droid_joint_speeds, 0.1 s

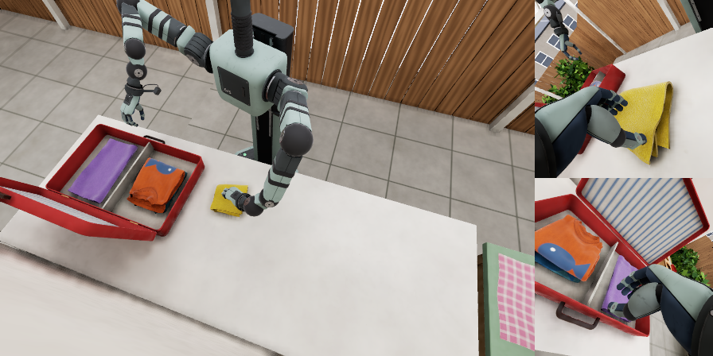R joints 163 67 30 140 61 11 -27, 408 -288 203, 1 1 -100, 100 0 1, 24, tips 13 21 104, 18 58 106, 3 58 105, -11 58 102. L joints 121 32 2 101 -28 -40 -109, 414 198 59, -3 -17 -98, 15 97 -17, 56, tips 13 -4 105, 18 -73 106, 3 -73 105, -11 -74 102. Torso joints 721. Base. Camera 724 572 1082, -40 -28 -87, -57 82 0

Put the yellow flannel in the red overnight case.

[0.00, 0.00, 0.00, 0.00, 0.00, 0.00, -0.01, 0.70, 0.000, 0.000, 0.000, 0.000, 0.000, 0.000, 0.000, 0.000, 0.000, 0.000, 0.000, 0.000, 0.10, 0.22, -0.06, 0.31, 0.04, 0.55, 0.22, 0.30, 0.000, 0.000, 0.000, 0.000, 0.000, 0.000, 0.000, 0.000, 0.000, 0.000, 0.000, 0.000, 0.000, 0.000, 0.000, 0.00]
